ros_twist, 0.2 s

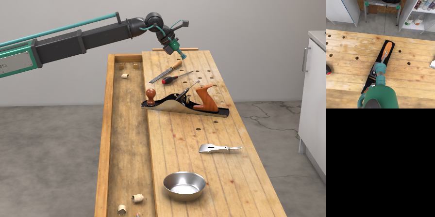R 951 42 1170, 63 4 -77, 28 -94 18, 40. Camera 725 -2039 1866, 6 91 -40, 100 -6 1

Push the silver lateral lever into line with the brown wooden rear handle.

finished: true
